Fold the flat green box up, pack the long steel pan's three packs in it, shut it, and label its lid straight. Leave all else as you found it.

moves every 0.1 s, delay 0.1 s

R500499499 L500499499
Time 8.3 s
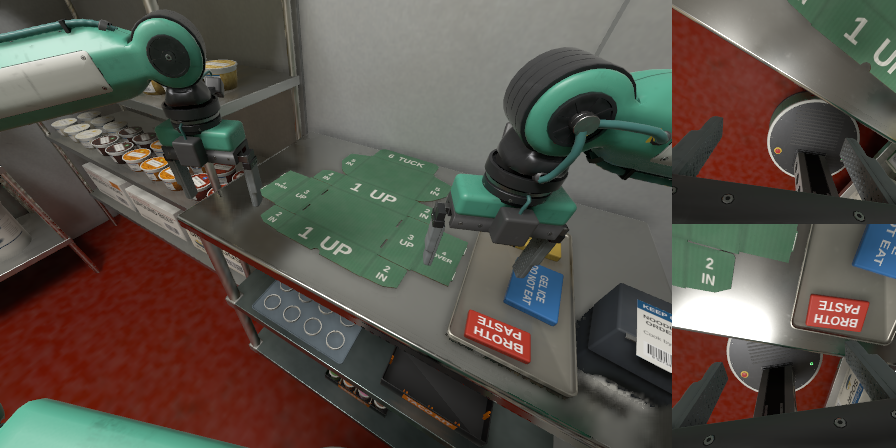C543 R548575307500600500598500481110e636533283 L452570341500600500598500482110e368530306 E510542

E490499
E465497
E433494
E409492
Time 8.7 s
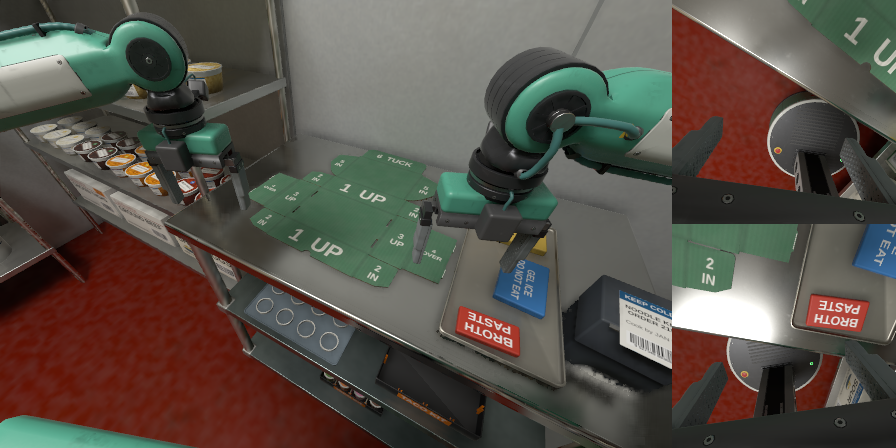C542 R542575311500600500599500489110e631534292 L444570337500600500599500490110e362530296 E506542

E404492
E421493
hold
L501499499
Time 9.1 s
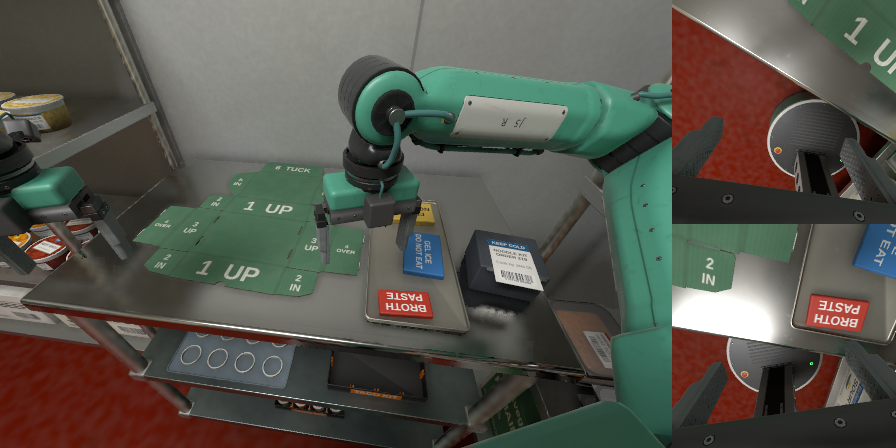C541 R509575320500600500597500526110e598534335 L407571309500600500596500527110e346531240 E485540

hold
hold
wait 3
B500502499
B499509494
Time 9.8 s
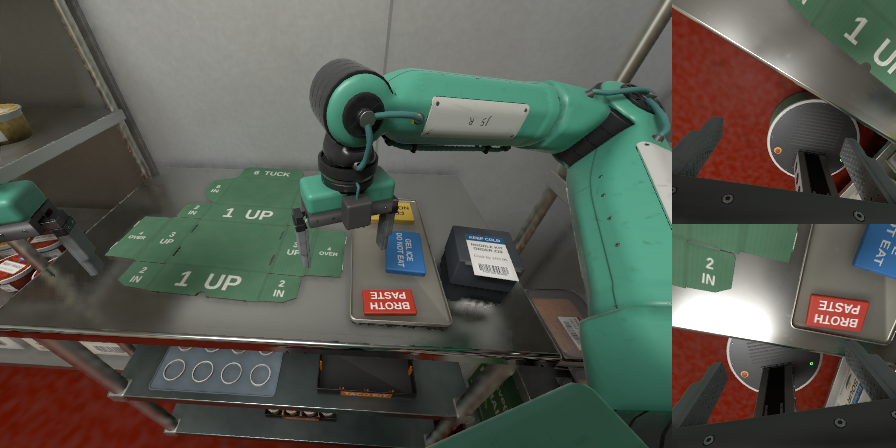C540 R504576320500600500595500530110e593534340 L404571304500600500595500531110e346531233 E482540

B499520486
R499499498 B498532477
B498543470
B498552464
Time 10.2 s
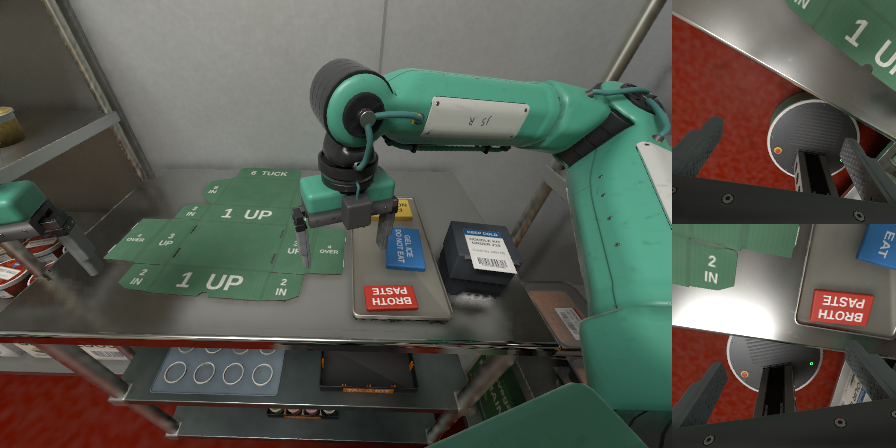C540 R504576320500600499595500530110e592534340 L404571304500600500595500531110e345531233 E482540

B498559460
B497563456
B497566454
B498566454
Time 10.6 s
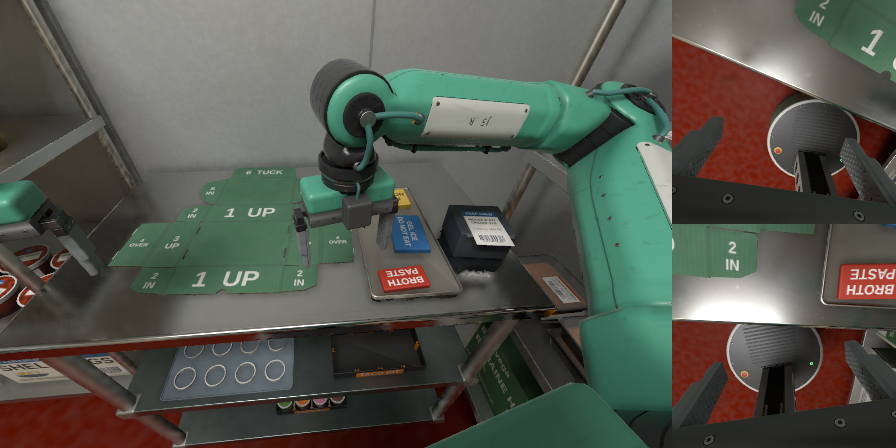C540 R504576320500600500595500530110e593535340 L404571305500600500595500531110e346531233 E482540

B498564456
B498559459
B498552464
B498543470
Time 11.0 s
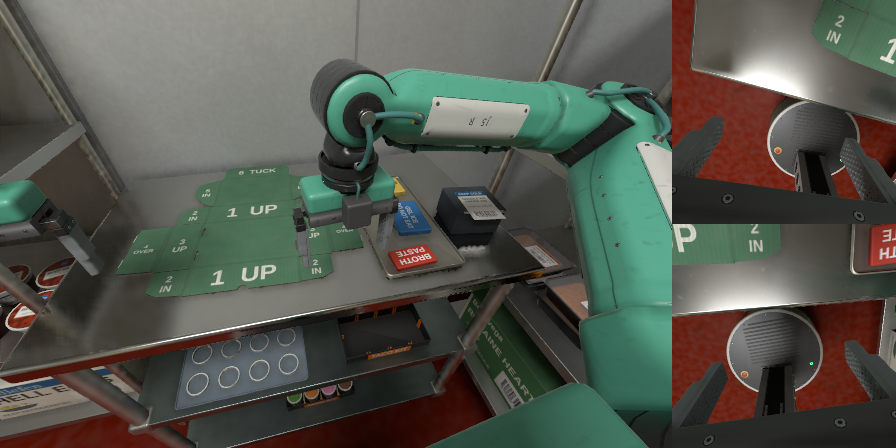C540 R504576320500600500595500530110e594535340 L404571305500600500595500531110e347531234 E482540

B498533477
B499522484
hold
hold
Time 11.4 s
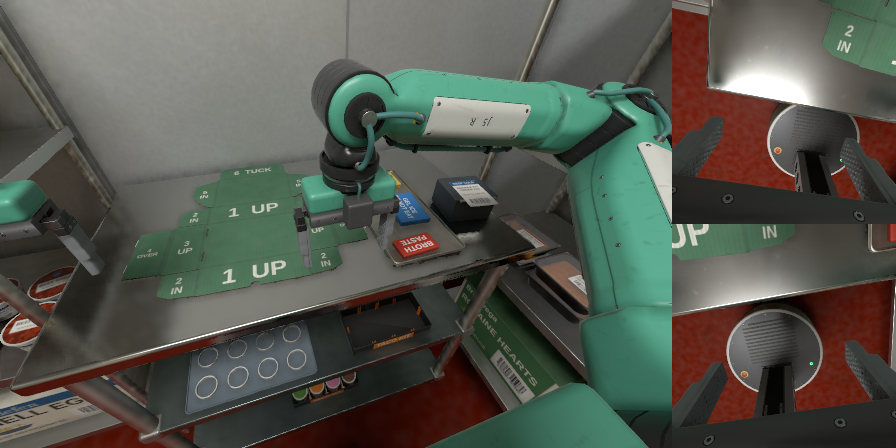C540 R505576320500600500595500530110e595535340 L404571305500600500595500531110e347531234 E482540

hold
hold
hold
hold
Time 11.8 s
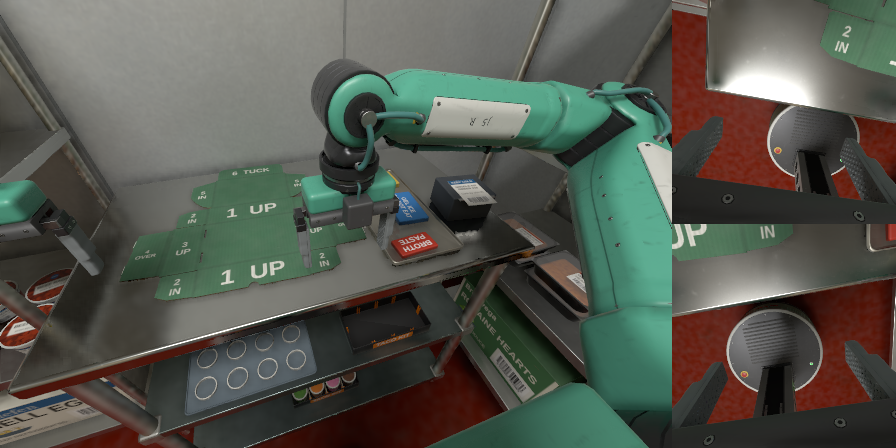C540 R504576320500600500595500530110e593535340 L404571304500600500595500531110e345531233 E482540

hold
hold
hold
R501499498
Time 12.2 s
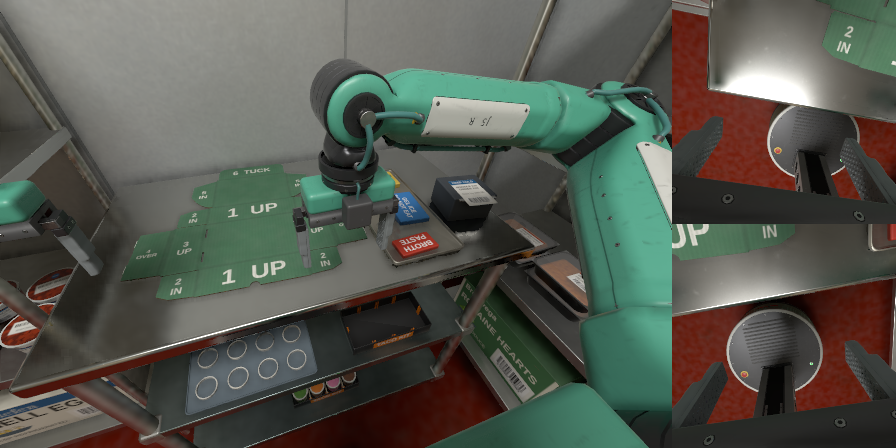C540 R504576320500600500595500530110e593534340 L404571304500600500595500531110e346531233 E482540

R499500495498502501500
R497501490495504502500
R495501485492506503500e502501500
R494500481489508504500e503498498
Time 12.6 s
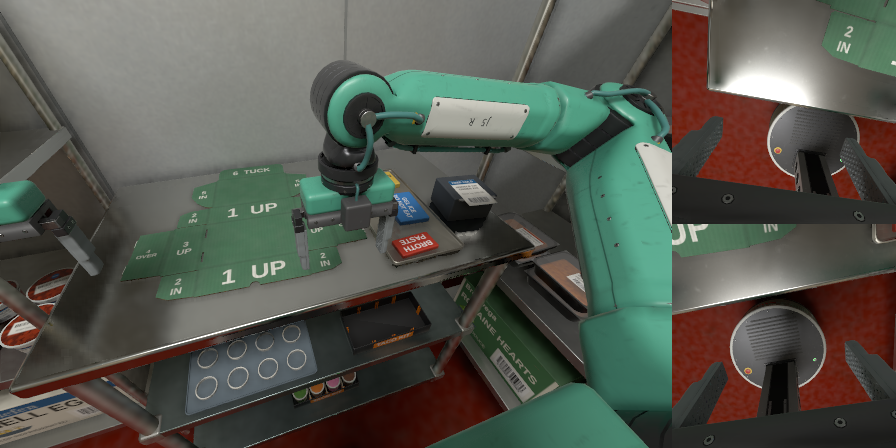C540 R504576318499600496596502527110e593535340 L404571305500600500595500531110e346531233 E482540

R492499476485511505500e504500498
R490497472482514505500e504503499
R487494468479517504500e504501499
R485489466476520504500e505501498
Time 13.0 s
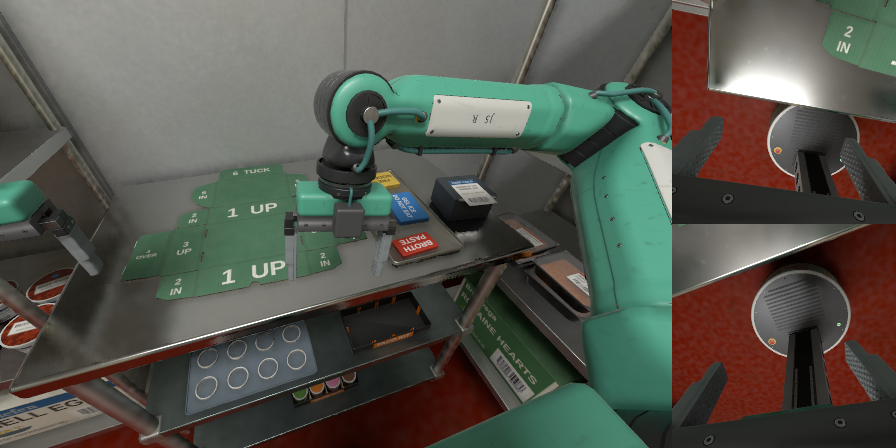C540 R500576309490597477599513510110e595535339 L404571305500600500595500531110e346531233 E482540

R483484465472523503500e506503498
R480478465468525501500e506504499
R477472468465528499500e506502498
R475466473462531497500e508503497
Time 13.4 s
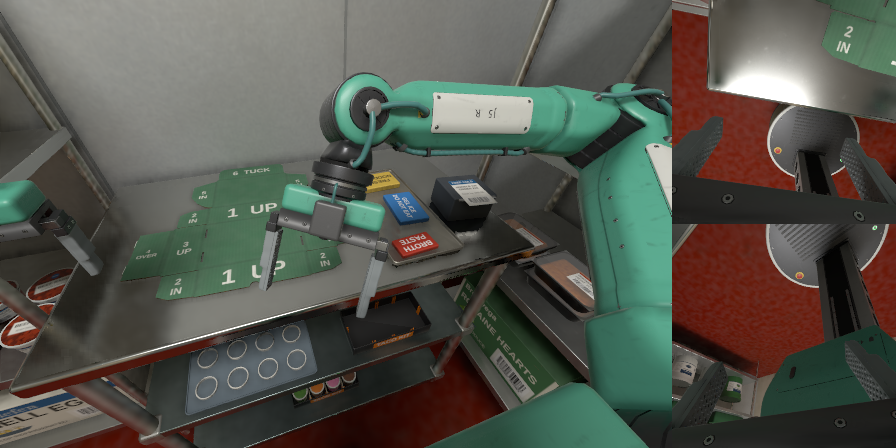C540 R492569295474581447595513472110e597535339 L404571305500600500595500531110e346531233 E482540

R472460480458533494500e509503497
R470457490455534491500e508503497
R468455503452535488500e508503497
R468456517448536486500e509503496
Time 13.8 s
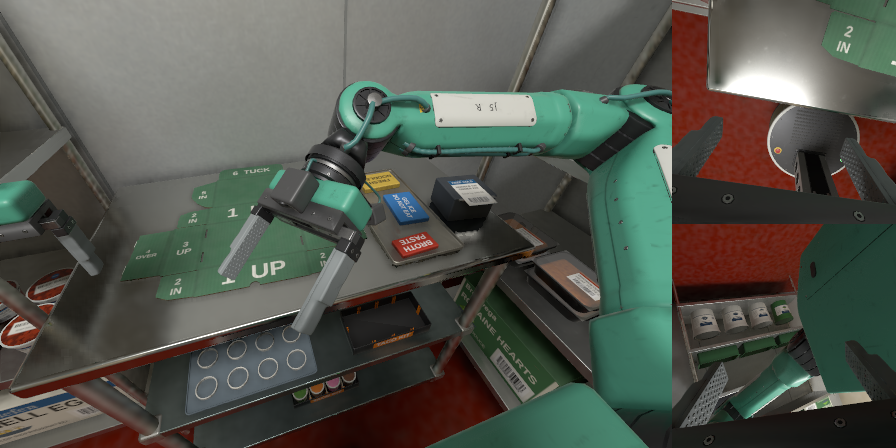C540 R480554287448545428571476434110e600535337 L404571305500600500595500531110e346531233 E482540

R469461530446536484500e510503496
R471468542443535482500e509504497
R473478553441535481500e507503497
R476490558441534480500e505498497
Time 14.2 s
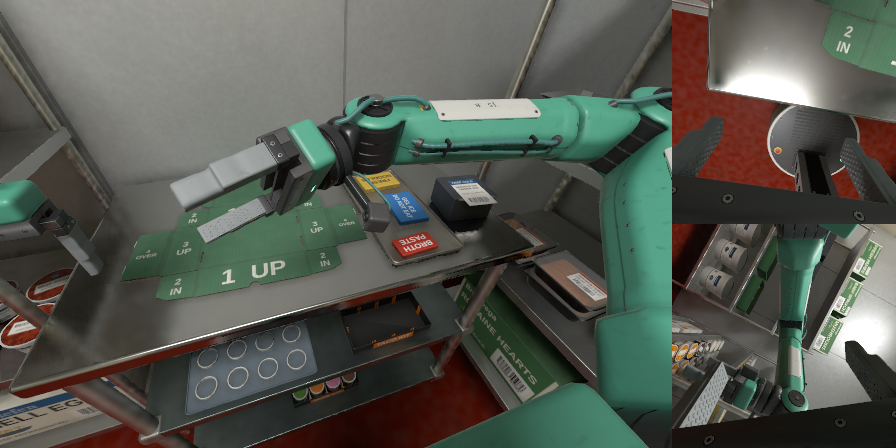C540 R466538299418507444524415453110e604535335 L404571305500600500595500531110e346531233 E482540

R480502559441533480500e501495498
R484513556442532480500
R490524551444532479500
R497533545446532479500
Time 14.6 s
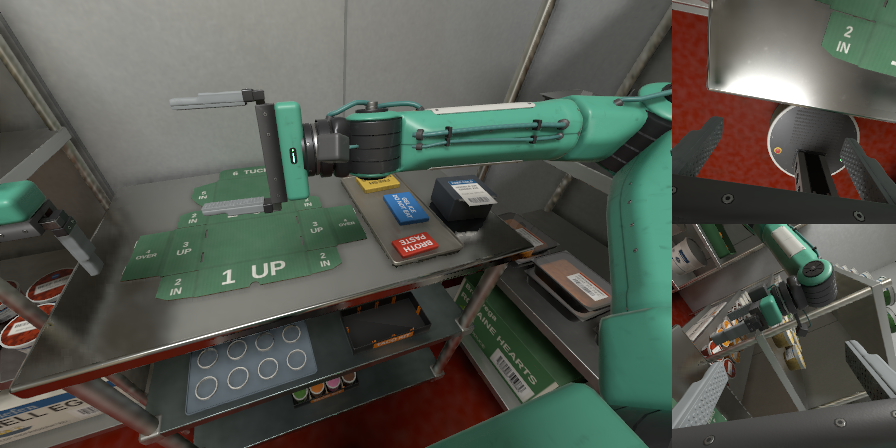C540 R458538323401503487492406534110e604533334 L404571305500600500595500531110e346531233 E482540

R505540538449533479500e491482498
R513546530452533479500e491481497
R522548521455534480500e491480496
R529548512459534480500
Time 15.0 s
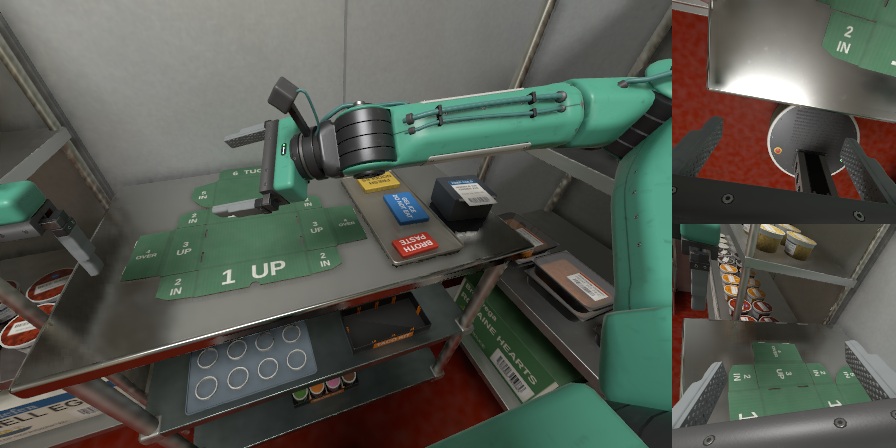C540 R459555340409536520504459591110e602526333 L404571304500600500595500531110e346531233 E482540

R535545504462534479500e492484497
R538541497466532479500e491483496
R540535491470531479500e492484496
R541529486474529480500e492487497
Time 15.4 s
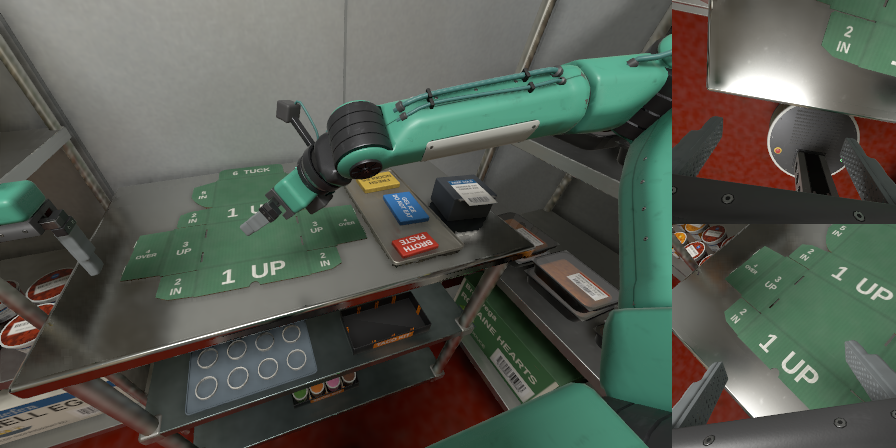C540 R473574343438573527546507588110e599519331 L404571304500600500595500531110e346531233 E482540

R541523483477527480500e493487497
R539517481481524481500
R535511481484521483500
R531507481486519484500
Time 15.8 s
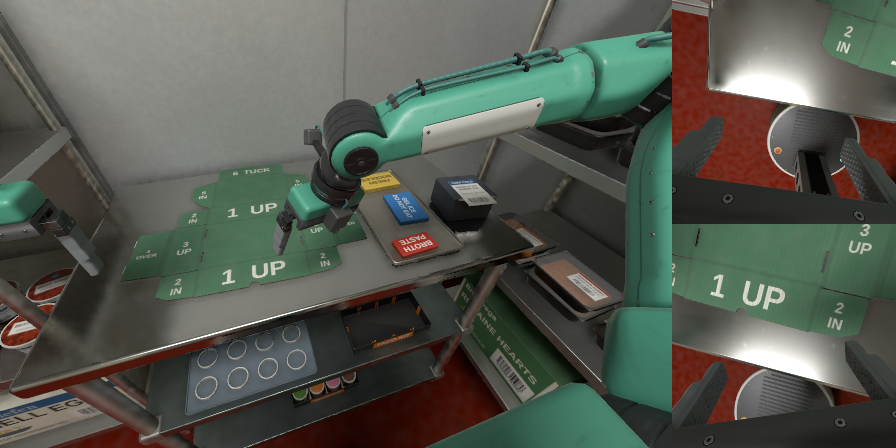C540 R490585336471594517580515558110e597513330 L404571305500600500595500531110e346531233 E482540

R526504483489516486500
R522501485492512488500
R518500488494509491500
R513499492496507494500
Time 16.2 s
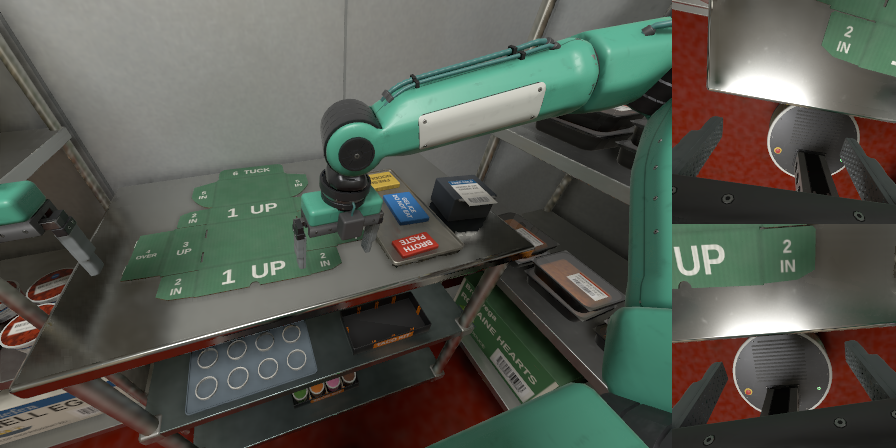C540 R502587329494600504594505535110e596510328 L404571305500600500595500531110e346531233 E482540

R507499495497504496500
R503500497
R501500499
hold
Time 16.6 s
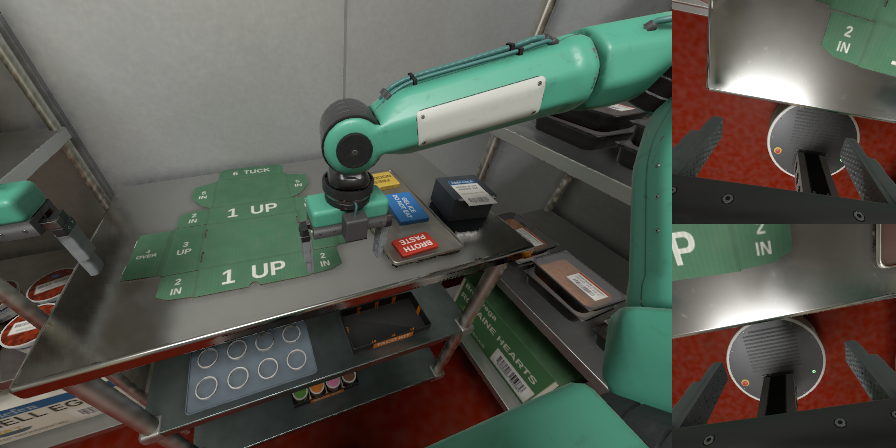C540 R505587327500600500596500529110e595510328 L404571305500600500595500531110e346531233 E482540

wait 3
R501499499
hold
hold
R501499499 L508506497500500500460
L517515495500501500460
R501499499 L528526493500502500460
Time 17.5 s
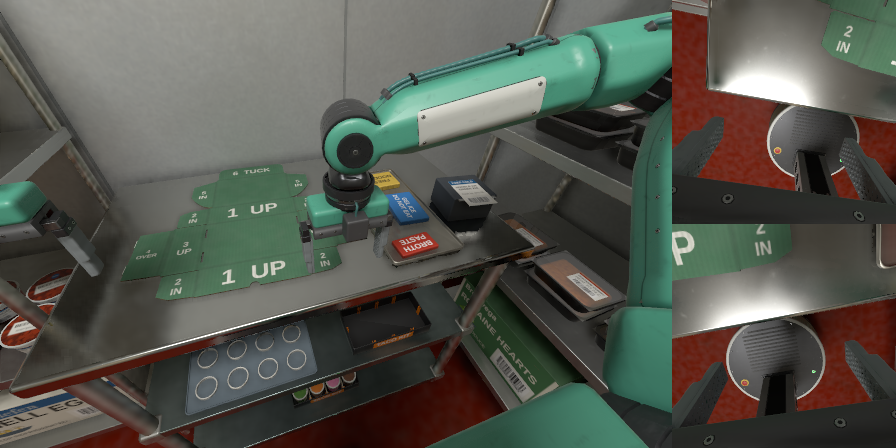C540 R505587327500600500596500529110e595510328 L405572304500600500595500531098e346531234 E482540

L536532492500502500460
L532529493500501500472
L523520495500501500500
L512509497
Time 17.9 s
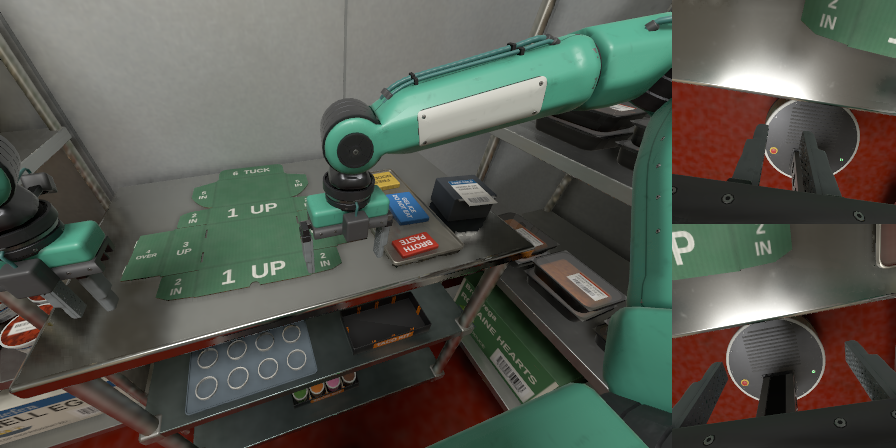C540 R505587327500600500596500529110e595510328 L417584302500600500596500529029e347533241 E482540

hold
hold
L500499499
hold
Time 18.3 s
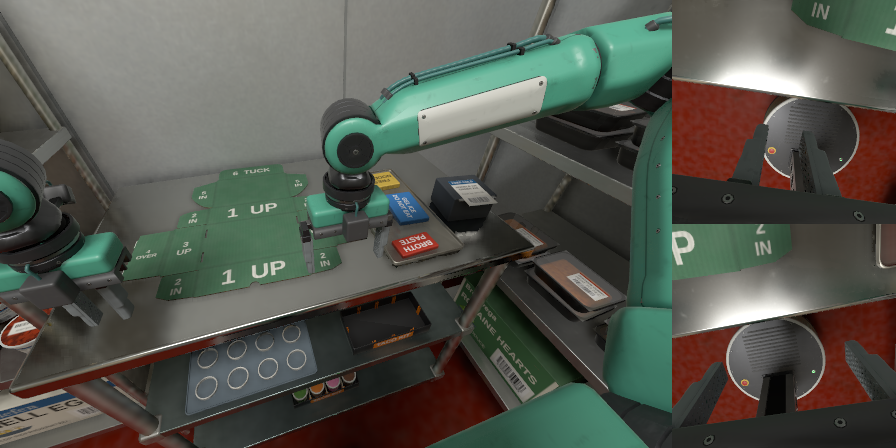C540 R505587327500600500596500529110e595510328 L420587301500600500596500528029e348533243 E482540

hold
hold
L501499498
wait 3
R496503507500501500460 L502502510e504497509
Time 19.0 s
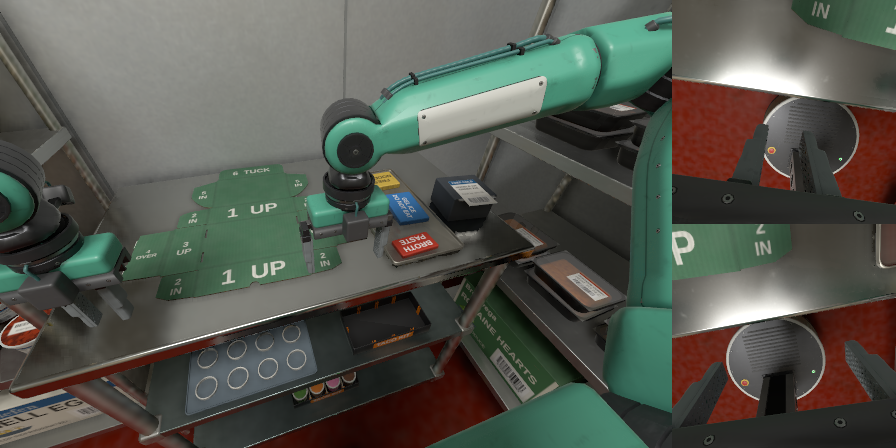C540 R505587327500600500596500529110e595510328 L420587301500600500596500528029e348533243 E482540

R489507516500501500460 L503506522e507498518
R482512529500501500460 L504512538500501500500e512501530
R476515537500501500460 L505516549e516504538
R474517541501501501461 L506518554501502500500e519506541
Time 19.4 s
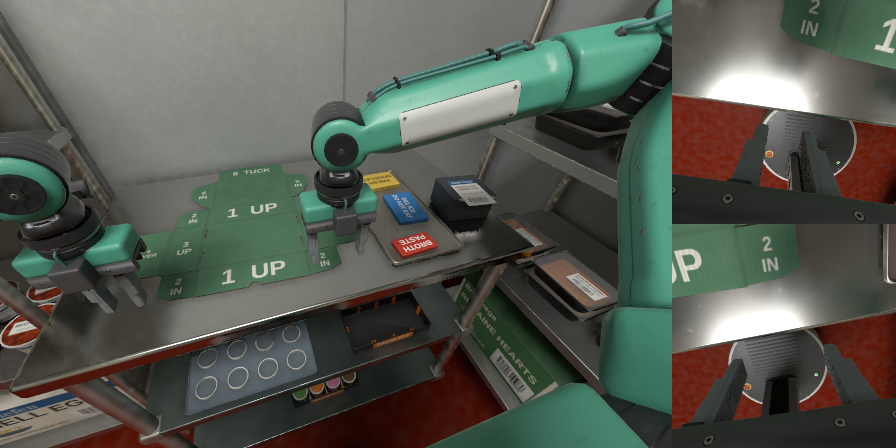C540 R501590334500600500596500528069e590511332 L421589310500600500596500528029e351533250 E482540

R473517541501501501500 L507517554501502500500e521508541
R473517541 L507517554e523508540
R473517542501502500500 L507517555501501500500
R473518542e466517513 L506518556501502500500
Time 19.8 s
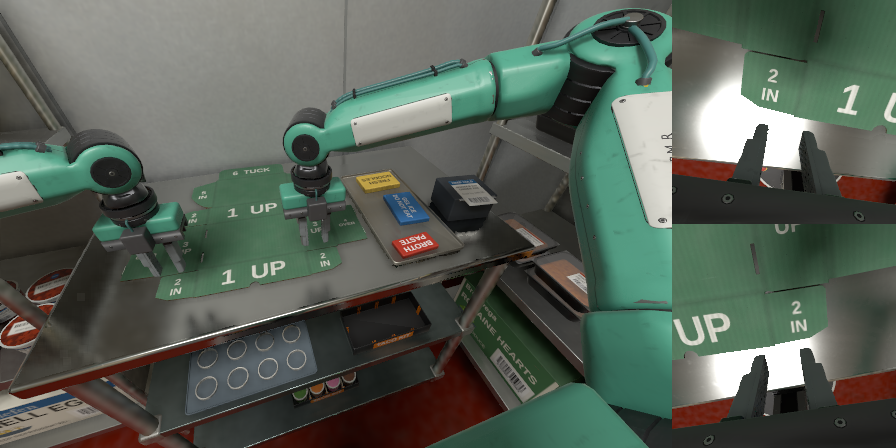C540 R490597351500600500596500526030e578517338 L424597333500600499597500526029e360535266 E482540

R473519541501501501500e466518512 L507519554
R478524534501501501500e470522511 L506525544
R484530525e475524510 L504530533501501501500
R492527512e484519507 L502527517
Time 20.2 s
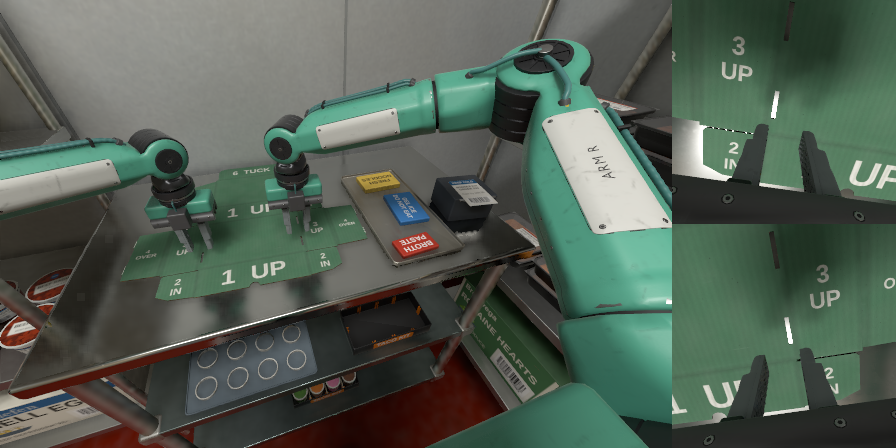C540 R479607368500600500597500524030e564524342 L426606355500600499597500524029e371541281 E482540

R497519503 L501519505
R500512499 L500513499
R501509498 L501509498
hold
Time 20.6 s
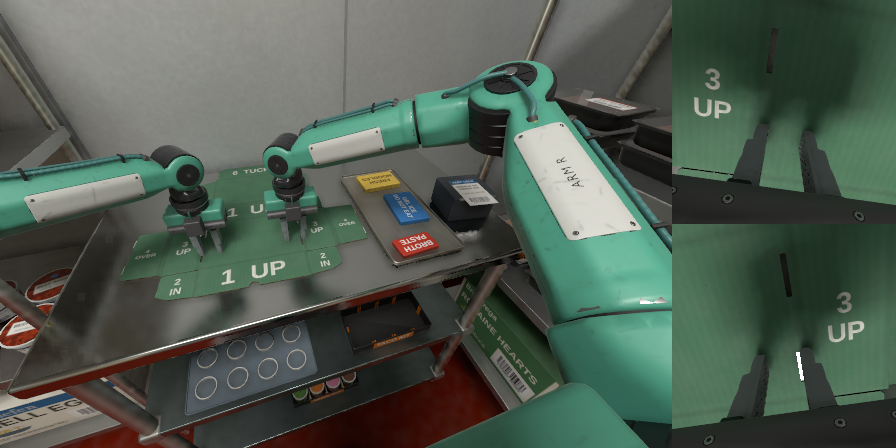C540 R477616372500600501597500524030e560530345 L427615360500600500597500524029e373545285 E482540

R500504500499501500500
hold
hold
R501504493 L501507491
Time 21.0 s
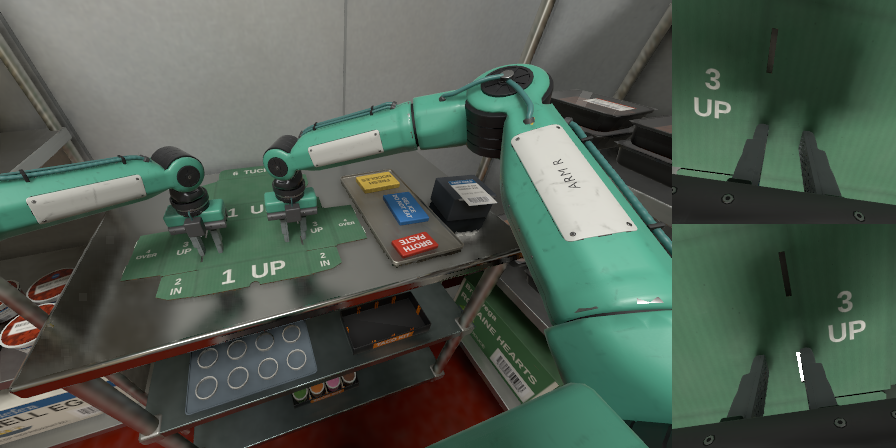C540 R477616373500600500597500523030e560530346 L426615361499600501597500524029e373546286 E482540

R502504486500499501500 L503506483499499499500
R504505477 L504506474
R505505471499499500500e505496499 L504506468499499500500e489499488
R505505468499498500500 L504506466499498500500e488499488
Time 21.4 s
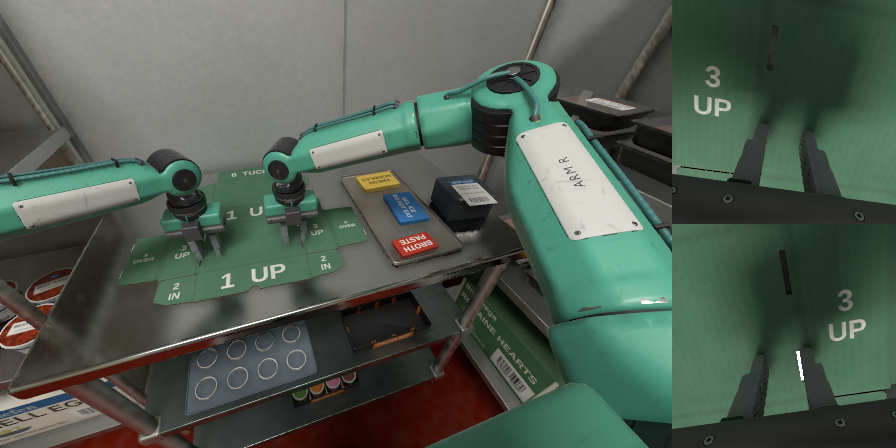C540 R477616368500600501597500524030e562529344 L427615355500600501597500524029e371545282 E482540

R504505468 L504506466e488499487
R504505469499499501500 L505506467499498500500
R505505470 L505506466
R505505469498499500500 L505506465498499499500
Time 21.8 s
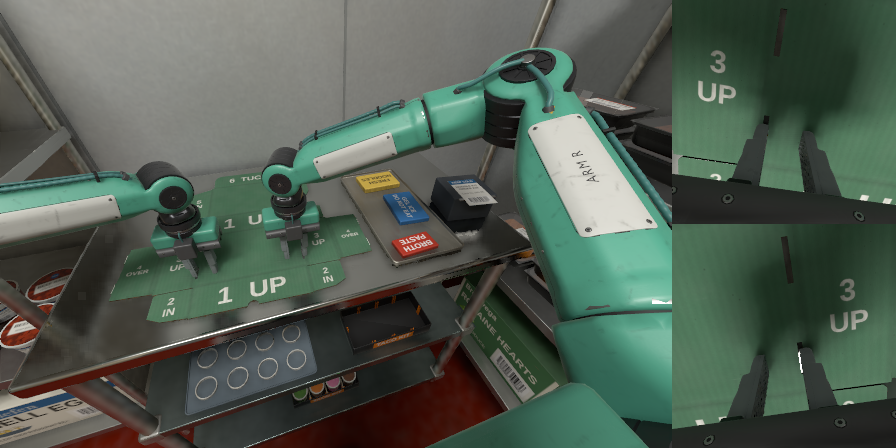C540 R479616357500600502596499527030e563525343 L429615344499600502596500527029e366543277 E482540

R505505469498499500500 L504505466498499499500
R504505469499499501500e501496499 L504505466498498500500
R505505470499499500500 L504505467
R505505473499499500500 L504505472499499499500
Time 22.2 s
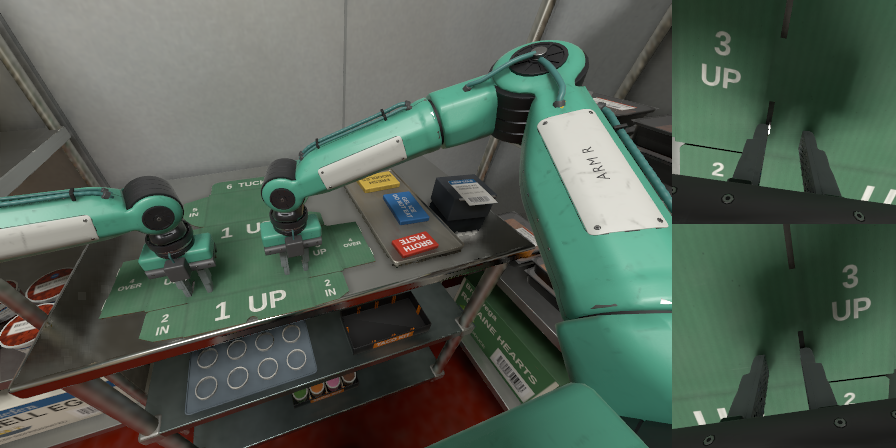C540 R480616345500600502596500528030e565523342 L430615331499600501596500528029e361542271 E482540

R503505479 L503505478499499499500
R503505487 L502505486499499500500
hold
hold
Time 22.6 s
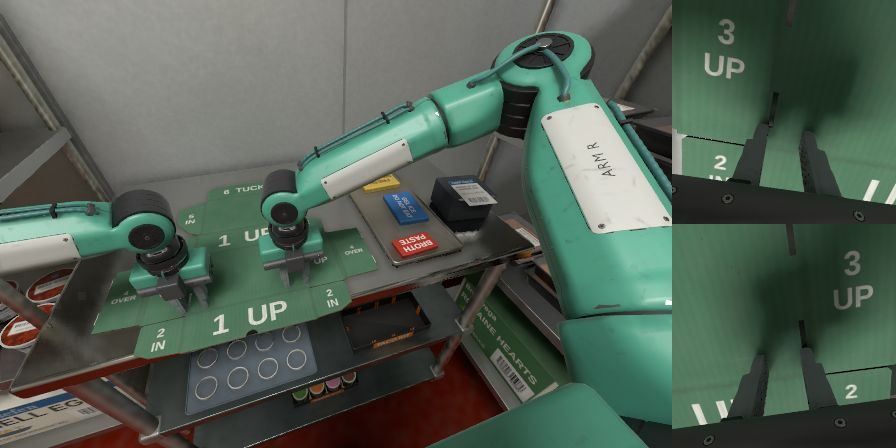C540 R481616338500600502596499529030e564521342 L432615323499600501596500530029e359542268 E482540

hold
R503495496 L500495496
R507486496498500501500 L497486493499500499500e497492493
R523482495499500502500 L485482485500501498500
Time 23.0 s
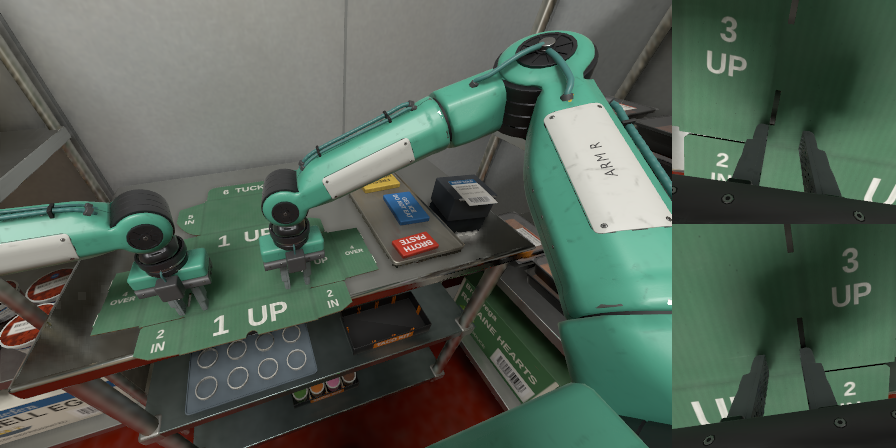C540 R482615337500600501596500529030e565521341 L431614322500600500596500530029e359542267 E482540

R542486493499501504500e550495490 L474486475501501496500
R554492491498502505500e563500486 L466492468501501495500
R554498491498501504500 L466498469501502495500
R539509494499501502500 L476509479
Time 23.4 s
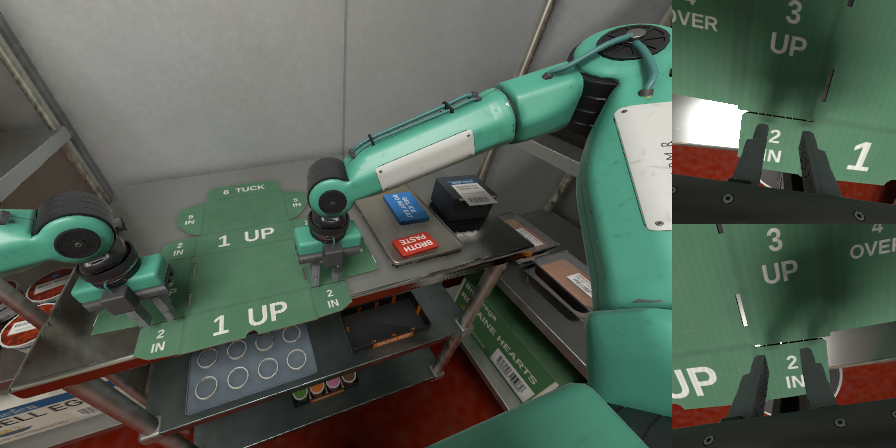C540 R499610334494600498596506528030e585519337 L420609312506600501596494528029e350542252 E482540

R519518498 L488518489500500499500
R505518501499500500500 L496518497
R501513500 L499513499
R501505499 L501505499500500500500
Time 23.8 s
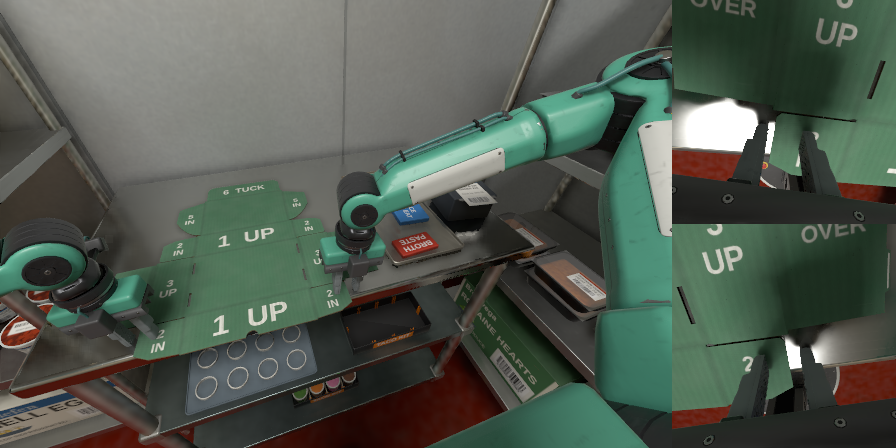C540 R507616333493600497596508527030e596524335 L415616308508600501596492527029e345547242 E482540

R501503498
R501503498500500500500
hold
hold
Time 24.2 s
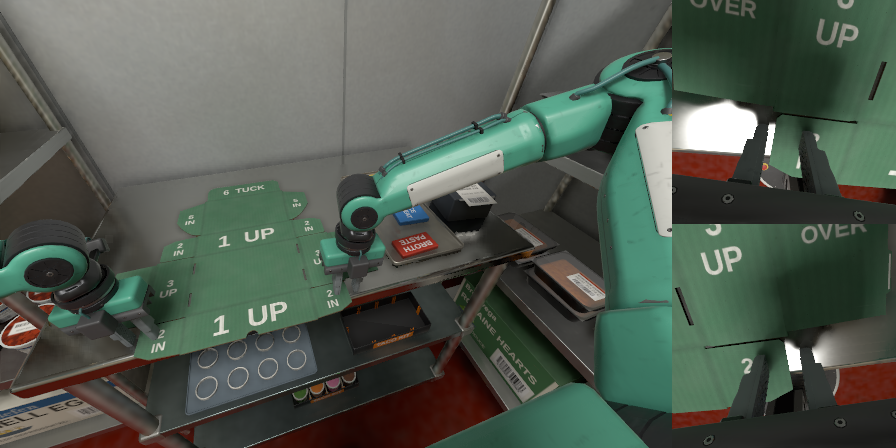C540 R507617334493600498596507528030e596525336 L414616308507600502596492527029e345547242 E482540

R498502497 L504503498
R494502496 L506503498
R492501495 L508502498
R491501495 L509502498
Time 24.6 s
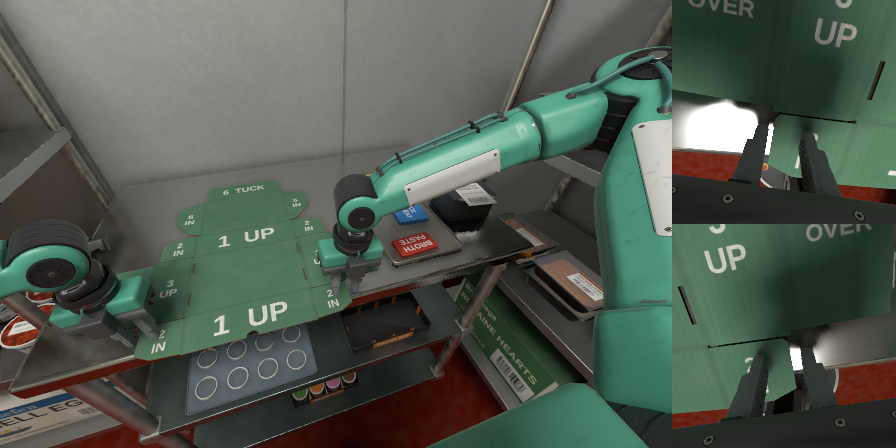C540 R506616333494600498596507528031e594524336 L415616308507600502596493527029e345547243 E482540

R493501496
R496500498 L505501498
R497496498500500500500 L504497498499500500500
R496491498500500499500 L504492499499500501500
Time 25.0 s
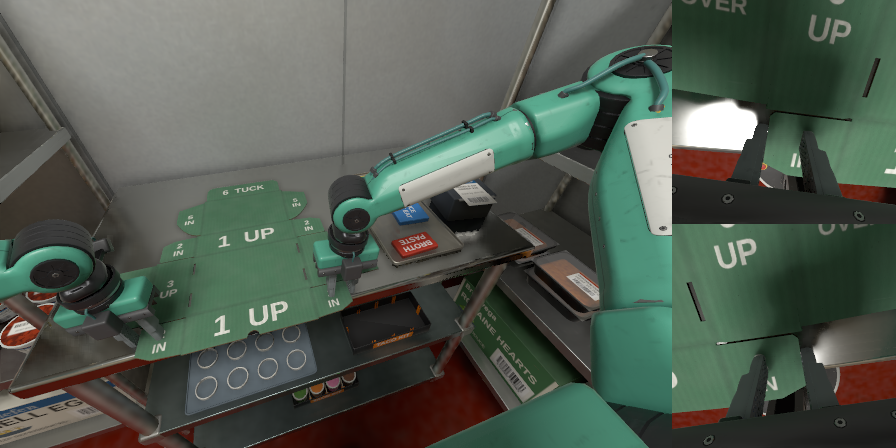C540 R504616332494600498596506528032e592524337 L416616307507600502596493528030e345547244 E482540

R494484497501500499500e492488498 L506485501499500502500e505488509
R491478496501500499500 L509479502
R486474495500500502500 L515474503501501498500
R480473493498500506500 L521473505502501495500
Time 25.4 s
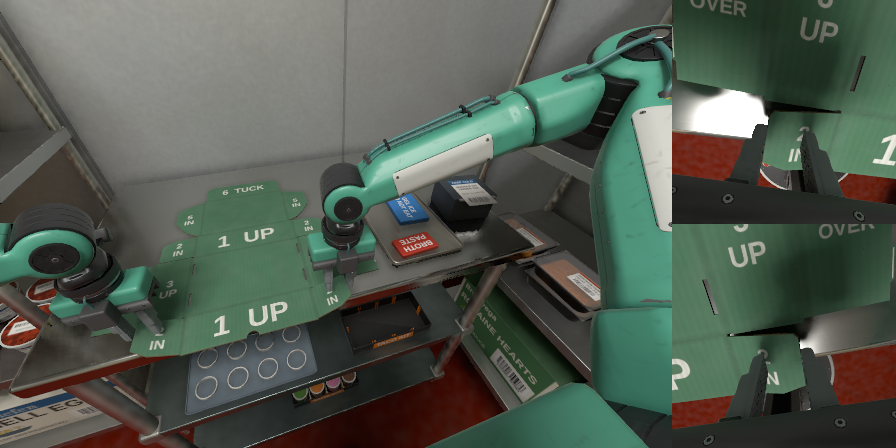C540 R503609332498600499596502528033e589519336 L418609308503600500596497528032e347543246 E482540

R473476491497500510500 L529476507503501491500
R468481490496500513500e496502502 L534481509503500487500
R464490489495500516500e497508505 L538491510504500483500
R462500488495500519500e498517508 L539502510505501481500
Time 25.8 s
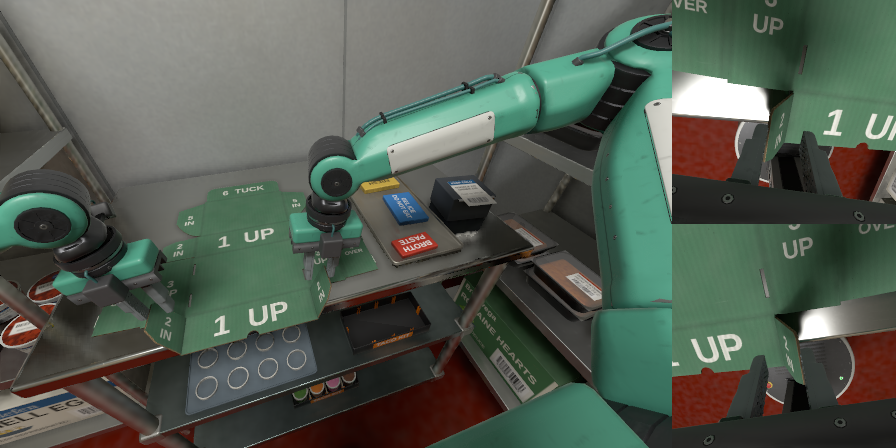C540 R492599329485599496595515527031e588517336 L428598312515599504595484528030e348539250 E482540

R464513489494500520500e501527511 L538514509505501480500
R467523490493499520500e502534513 L535525508504500479500
R472531492494499518500e499535513 L530532507503500481500
R474522492496500517500 L526522507504500483500
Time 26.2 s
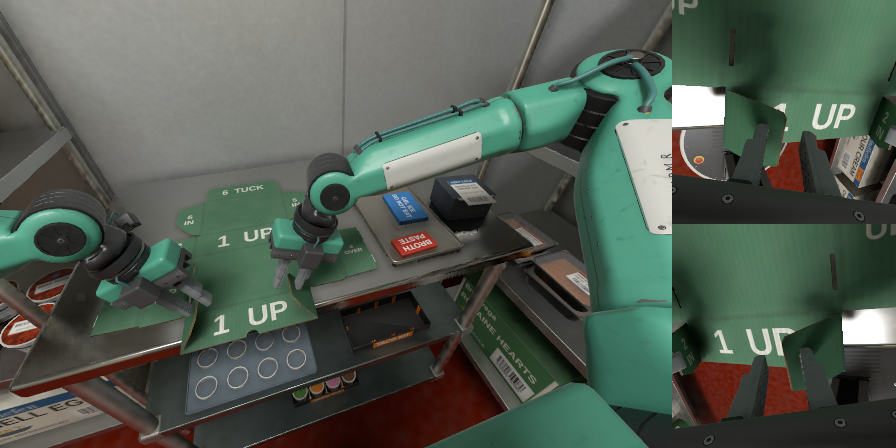C540 R477603325459590487587543525030e588525339 L443603315542590511587457525029e348546251 E482540

R484517491497500512500 L519517501504500488500
R492515494498500508500 L511516499503500492500
R497510498499500505500 L505511499502500496500e499508499
R500503500 L501503500
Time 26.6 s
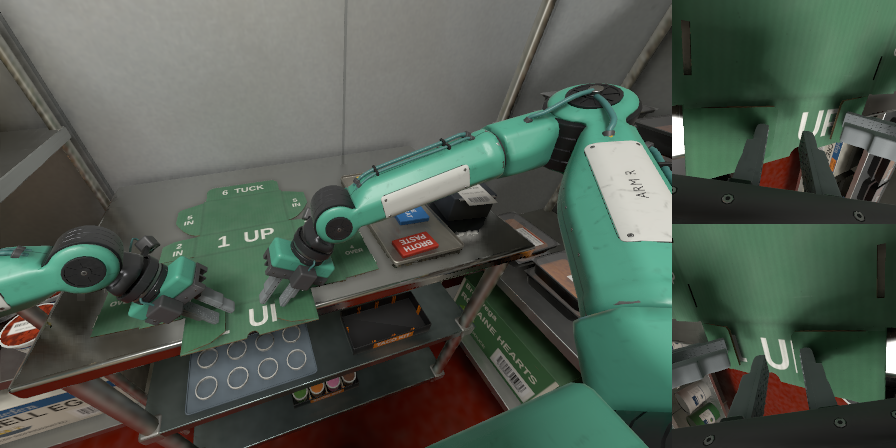C540 R471611323446583484579556523030e588535342 L449610317555582515579443523029e347556251 E482540

R506494501500500497500 L495495498499500502500
R514484504502500493500 L487485496497500506500
R524470510504500489500 L475471496497500511500
R533462516505500486500e515471485 L464461497496500515500
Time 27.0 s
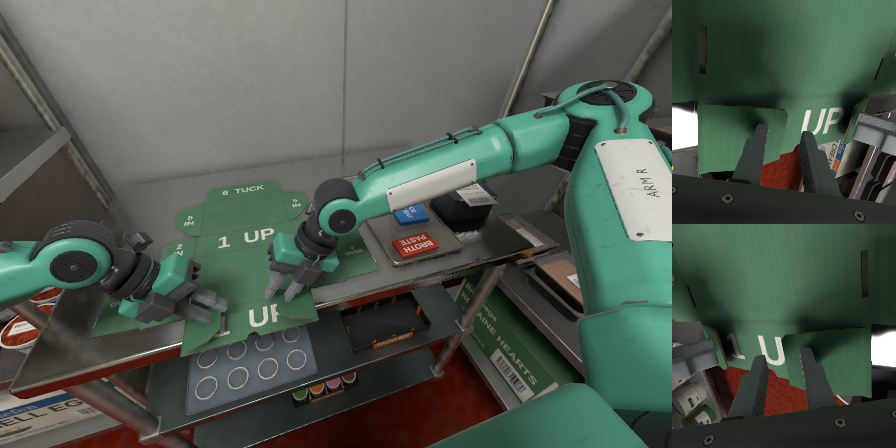C540 R475607324451586486582551524030e590534341 L446606315550585513582448524029e347554249 E482540

R537463526505500484500e513472485 L456463503495500517500e502471493
R535471535505500483500e508479488 L452471512495500517500e504475500
R526486546504500485500e497489496 L454486526496500515500e507484510
R517499555503500487500e488497504 L457500537496500513500e510492520
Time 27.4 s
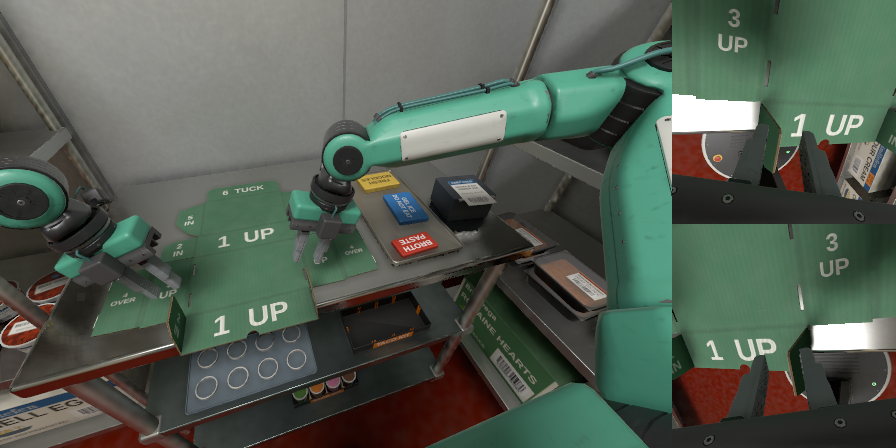C540 R489593337471595492592530527030e595523335 L427592319530595508591469526029e347542247 E482540

R509510558503500489500e480503509 L462511544496500511500e512497528
R505515558503500490500e475506512 L465516547497500510500e514500531
R503519556503500491500e473510513 L468520546498500509500e516504532
R501521555503500493500e471513513 L470522546499501508500e517506533
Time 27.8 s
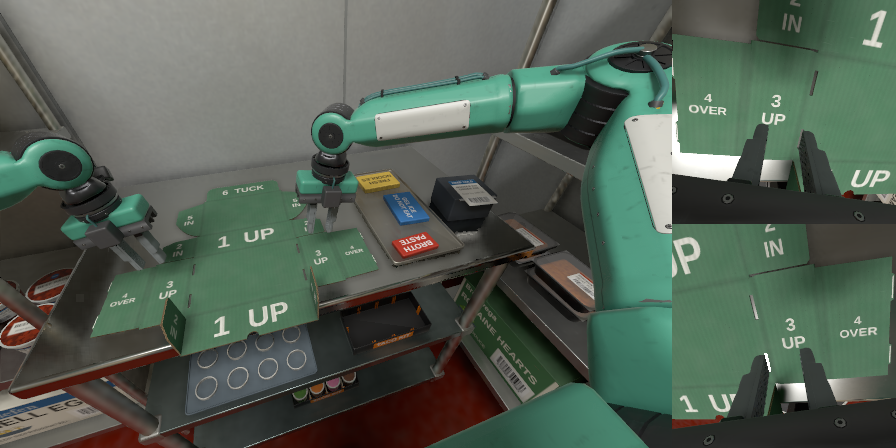C540 R493598361486599495595515527030e589523337 L411597337515599503595485528029e352541255 E482540

R498529549503500495500e472518514 L475530542499500506500e517512532
R496535542e473523514 L481535538500500504500e516516529
R496532529501500499500 L488532527e512516521
R497524517 L494524516e508514514
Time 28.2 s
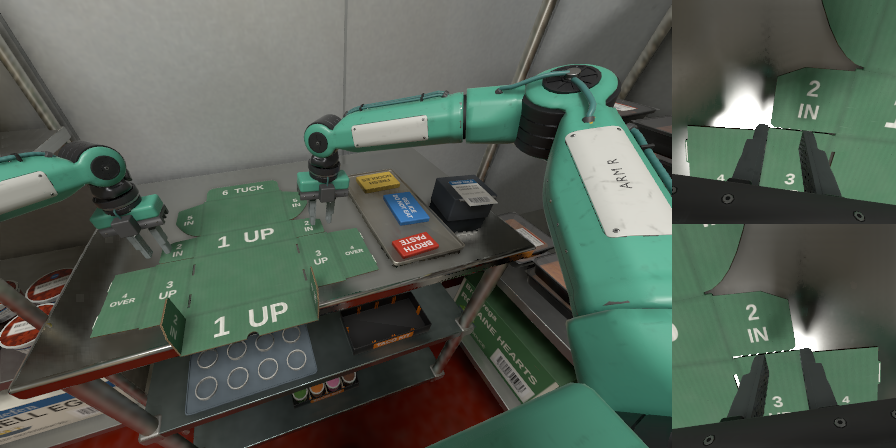C540 R493611380493600497596508528030e579530342 L401610354508600501596492527029e358545267 E482540

R498514506 L498515506e505509509
R500509501 L500510501
R501505499 L501506500
hold
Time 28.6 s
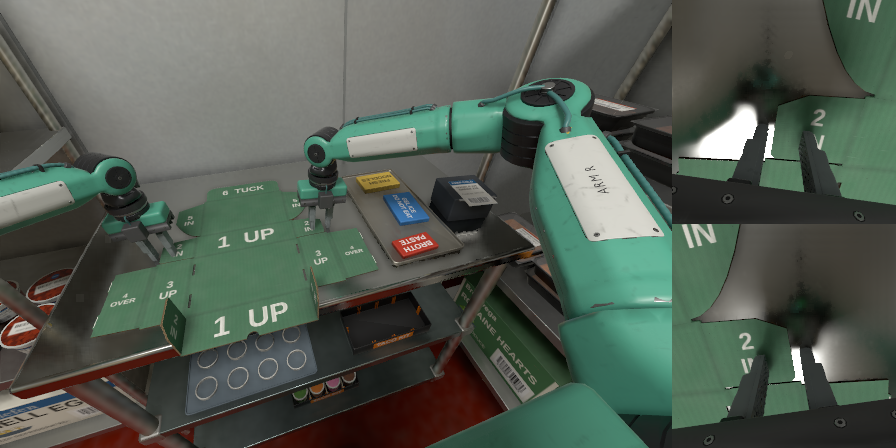C540 R492617384493600497596508528030e575534345 L400616358508600502596492527029e360548271 E482540

hold
R497502499 L503505499
R495501498 L505505499
R493501498 L508504499
